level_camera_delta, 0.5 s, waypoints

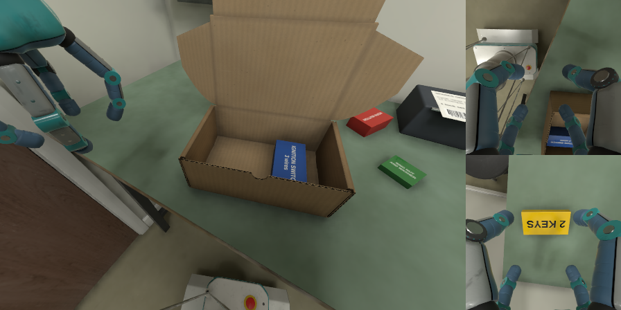R 642 190 162, 0 100 1, -48 -1 88, 87, tips 0 -50 123, 51 0 123, 0 51 123, -50 0 123. L -173 114 150, -3 100 2, -61 -3 79, 60, tips 0 37 123, 37 0 123, 0 -37 123, -37 0 123. Base. Head 8 48. Camera 1065, 0 74 67, 100 0 0

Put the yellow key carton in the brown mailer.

R497531500500500500501t500500500i501500500m500500500r500500500 L500499500500500500499t500500500i500500500m500500500r500500500 B500500500 E500500
